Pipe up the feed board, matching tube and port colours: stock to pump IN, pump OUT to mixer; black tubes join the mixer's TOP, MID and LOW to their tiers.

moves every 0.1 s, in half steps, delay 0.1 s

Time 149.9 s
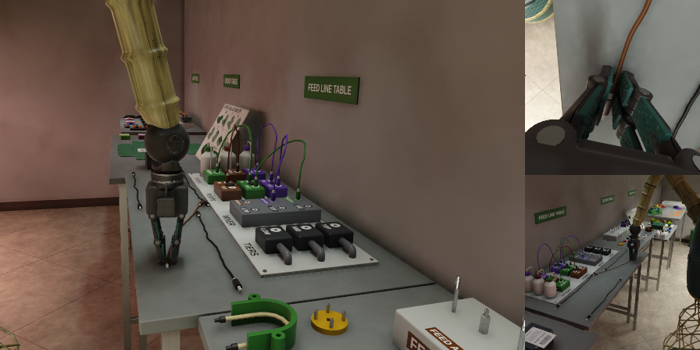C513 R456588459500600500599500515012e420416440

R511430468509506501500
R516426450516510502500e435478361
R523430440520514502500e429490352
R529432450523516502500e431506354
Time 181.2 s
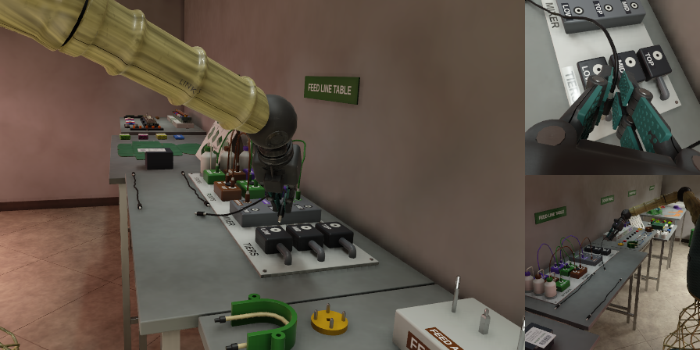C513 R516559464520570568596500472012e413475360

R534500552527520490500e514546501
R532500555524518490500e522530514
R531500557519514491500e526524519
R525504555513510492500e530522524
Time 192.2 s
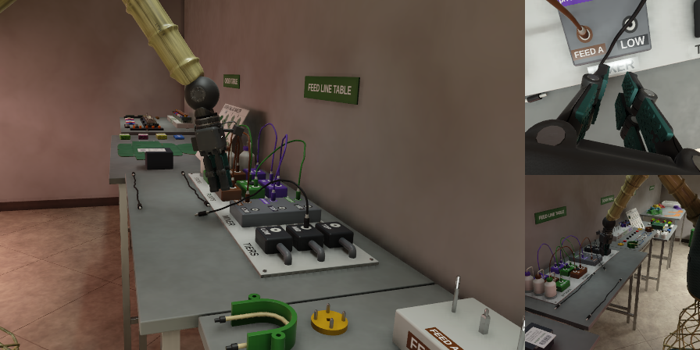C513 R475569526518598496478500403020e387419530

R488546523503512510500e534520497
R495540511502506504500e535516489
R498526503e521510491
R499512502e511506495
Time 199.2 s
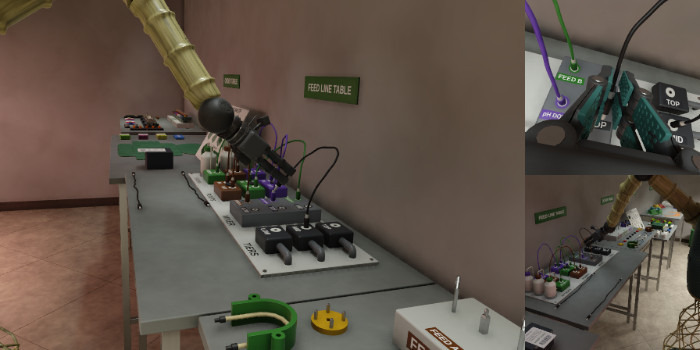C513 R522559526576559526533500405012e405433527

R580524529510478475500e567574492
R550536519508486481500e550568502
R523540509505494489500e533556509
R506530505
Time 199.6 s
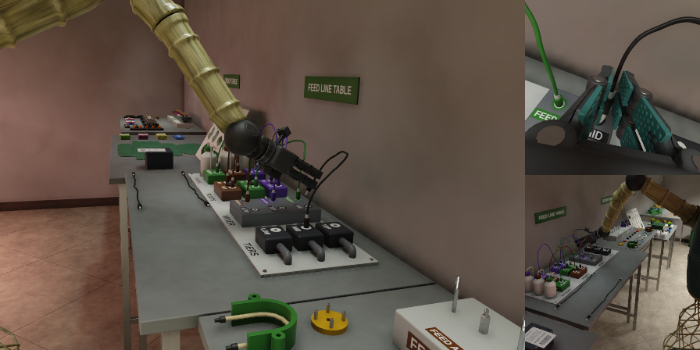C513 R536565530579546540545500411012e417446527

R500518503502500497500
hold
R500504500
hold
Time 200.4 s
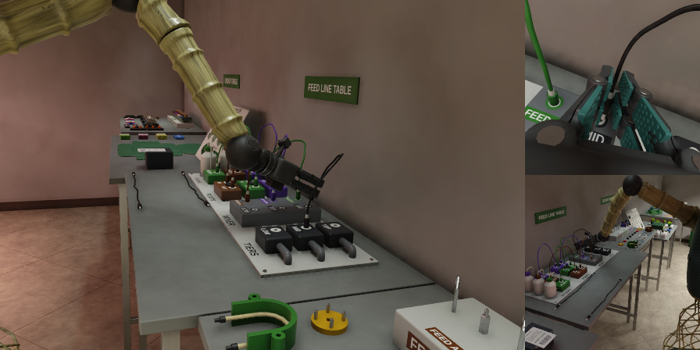C513 R537569531580544541545500411012e418450528

R497512500
R495510496
R495508496
R492506497498500503500
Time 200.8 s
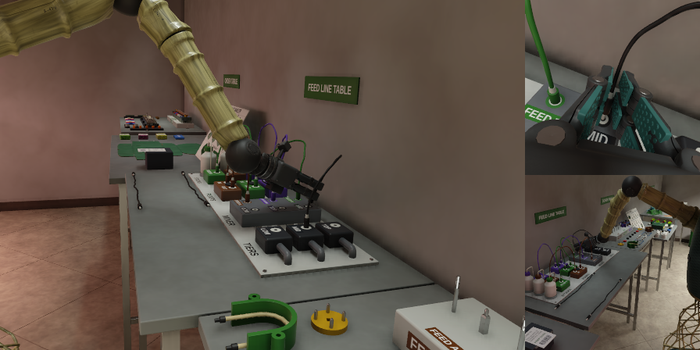C513 R537571532580543541546500411012e419451528

R489506495496500505500
R487506493497500508500
R487506493496500509500
R487506493
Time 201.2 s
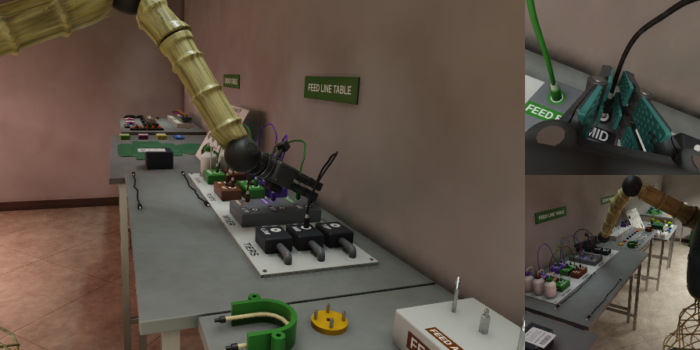C513 R536571531579546540546500411012e418449527

R486508495498500506500
hold
R496508499498500503507
hold
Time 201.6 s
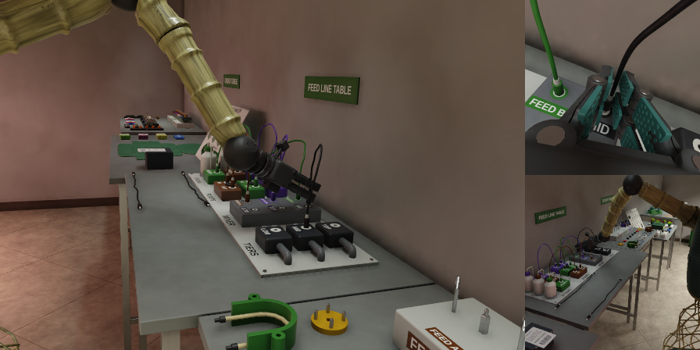C513 R535571530578548540546500411012e418449527

hold
hold
hold
hold
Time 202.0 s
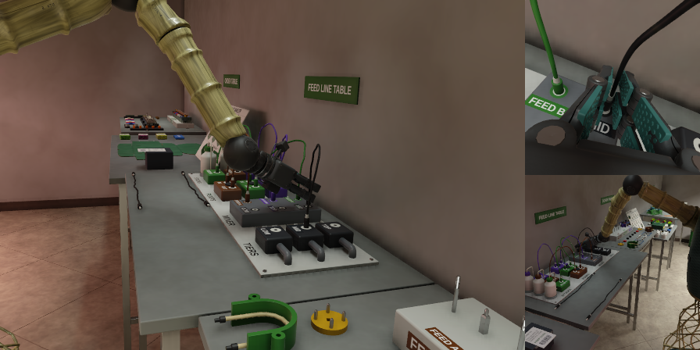C513 R535572530578548540546500411012e418449527

R497504500499500502490
hold
hold
hold
R499510502
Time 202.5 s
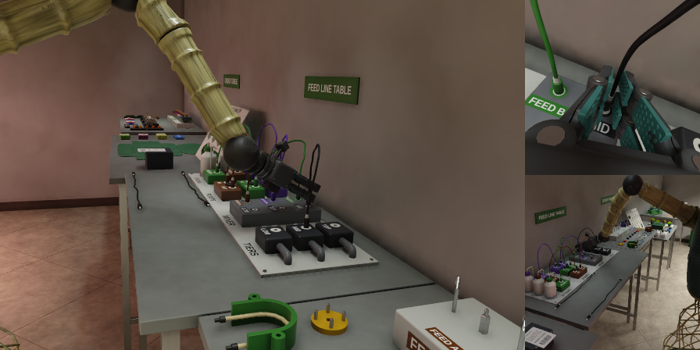C513 R535572530578548540546499411011e418449527

R500520500499500504500
R500530500
R497540500498500506500
R497542500
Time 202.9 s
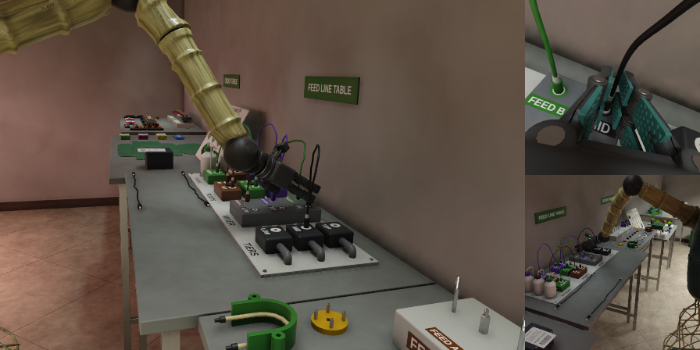C513 R535573530578549540545500411011e419450527

R497540500
R497534500
R499518502499500504500
R502506501499500502500e496502505
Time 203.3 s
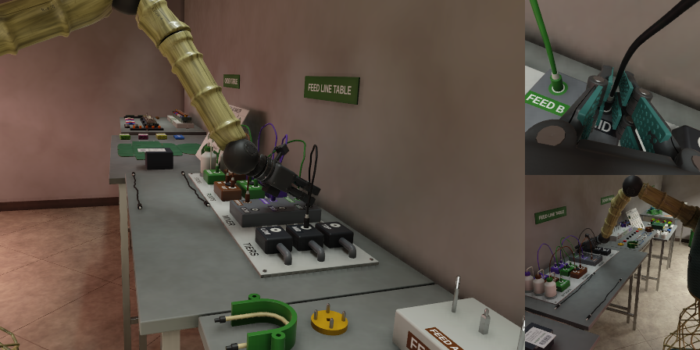C513 R535574530578548540545500411011e419450527

R502500501
R500496503500500500500
hold
hold
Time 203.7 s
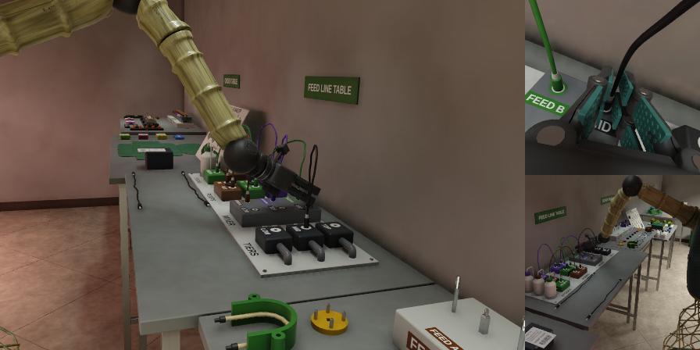C513 R535574530578549539545500411011e418450528

hold
R499498502500500500500
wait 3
R499498502500500500510
R499498502500500500509
hold
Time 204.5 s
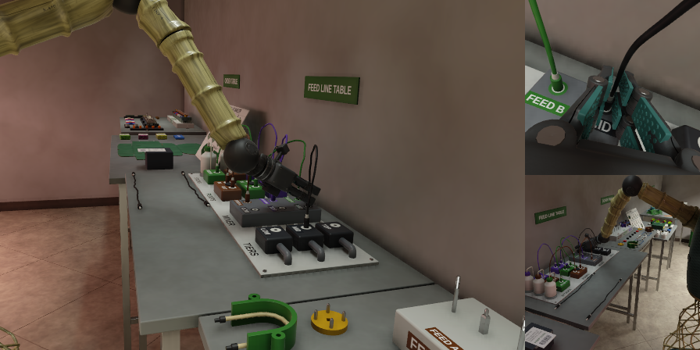C513 R535574531578549539545499411018e418450528

hold
R500502497e507496487
Re518482461
Re529474440
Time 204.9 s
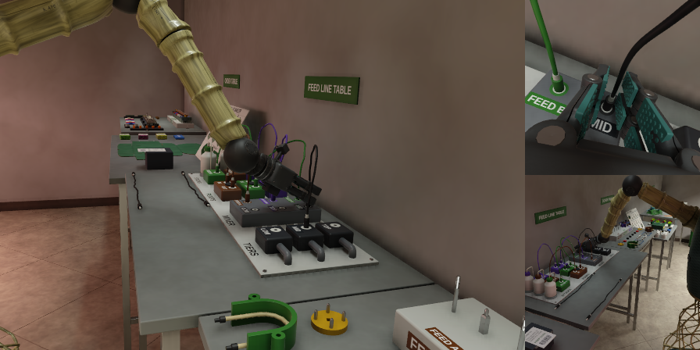C513 R535574531578549539545499411020e420448524

Re530470431
R499500502e530474428
Re530478428
Re530482425
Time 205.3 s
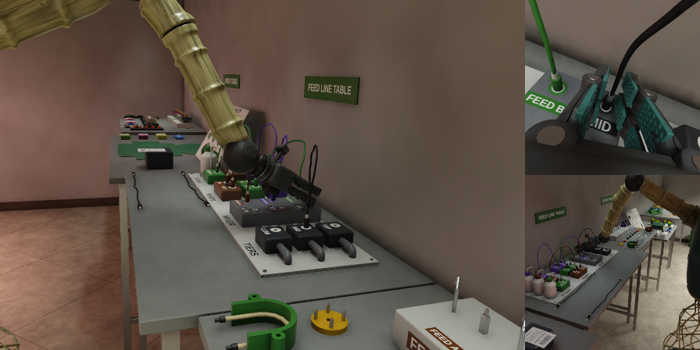C513 R535574531578549539545499411020e426443509

Re530486425
Re528490424
Re527492426
R497500500e527498426
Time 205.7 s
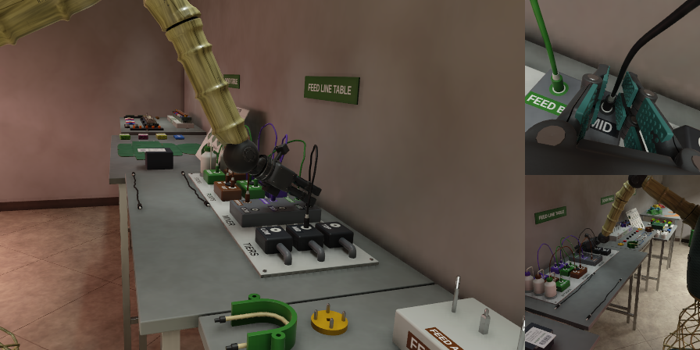C513 R535574530578549539545499411020e432440494

Re525500424
Re524504426
R499498502e522506429
Re522510429
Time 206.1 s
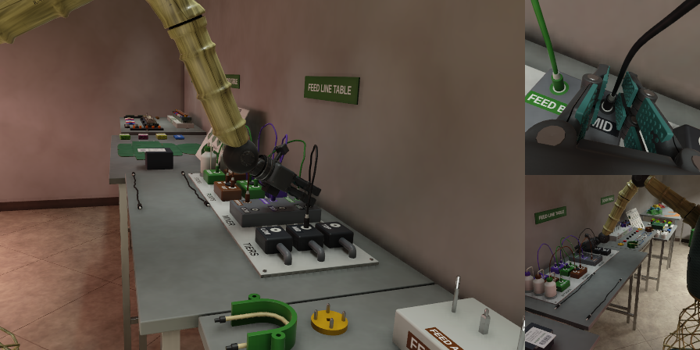C513 R535574530578549539545499411020e437441478

Re522514429
Re522518429
R500500500e520520431
Re516522433
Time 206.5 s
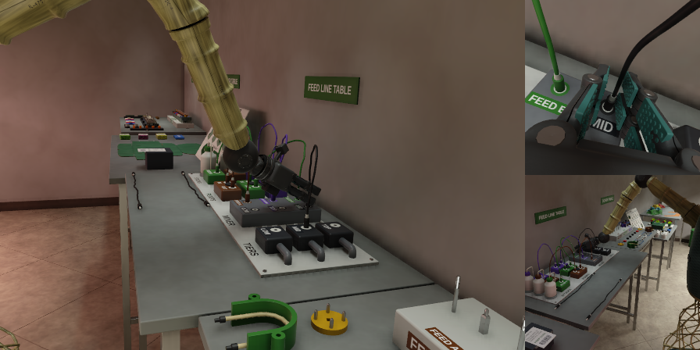C513 R535574530578549539545499411020e441444463

Re515524435
Re515526435
Re515528435
Re513532438
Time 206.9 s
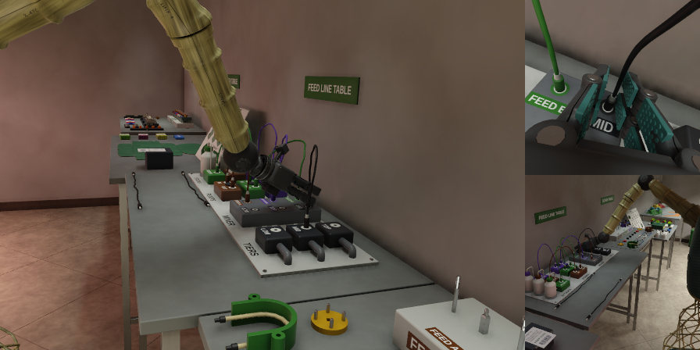C513 R535574530578549539545499411020e444450450

R499500502e512534439
Re512538439
Re509538443
Re508540444
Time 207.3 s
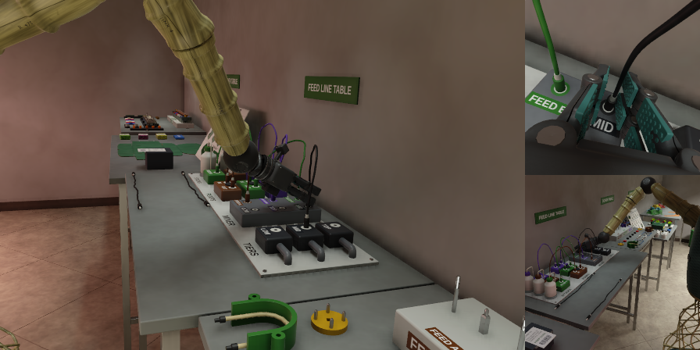C513 R535574531578549539545499411020e447457438

R497498500500498500500e508544444
R494494498e503534448
R486486492
R469474485
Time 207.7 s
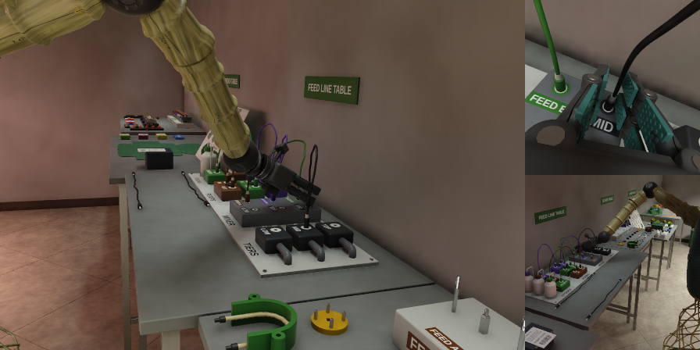C513 R534573530578549539545499411020e447463428

R445460477500502500500
R428456470500504503500
R417458465498510506500e467444467
R411464465495516511500e466436485
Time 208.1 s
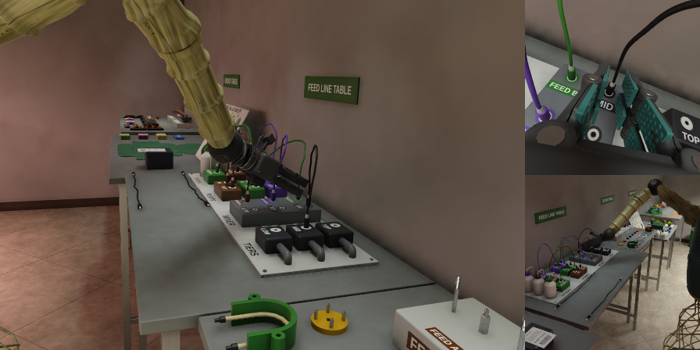C513 R521565524578550538543500410020e441453419

R405470471492522514500e465428507
R401476473494528515500
R399478479493532517500
R404482490493532520500
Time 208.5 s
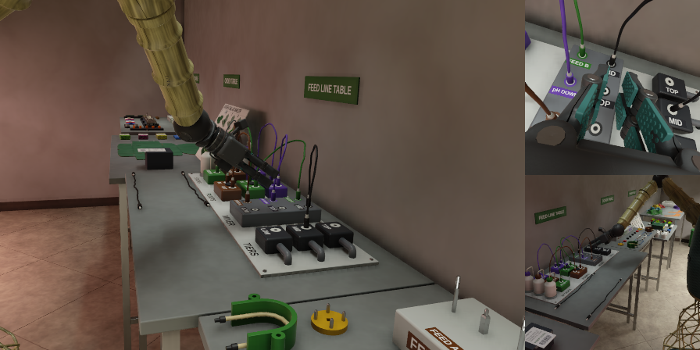C513 R500559518578559522527501404020e434438422

R413486514495532521500e480444569
R427494539496532519500e492460590
R442504567498534520500e498472615
R452508586498532520500e502484627
